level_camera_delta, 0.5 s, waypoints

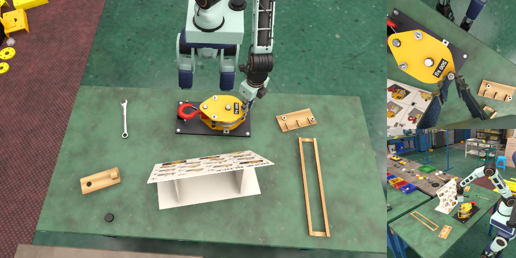R 206 958 574, 0 100 1, 73 -1 68, 19. Base. Camera 1096, -2 90 44, 100 2 0

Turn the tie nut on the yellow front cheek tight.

R499500503499469501507 B500500500
